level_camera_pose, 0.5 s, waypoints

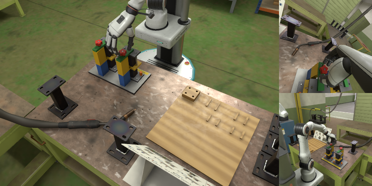R -123 726 934, -1 100 1, -85 0 -52, 49, tips 21 31 176, 30 102 178, 6 102 178, -17 102 173, -39 105 155. Base. Camera 981, -4 76 65, 100 5 0
R469682483499600501415500448049t500500500i500500500m500500500r500500500l500500500 B500500500

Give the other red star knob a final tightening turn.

R461669490501600503422503438050t500499500
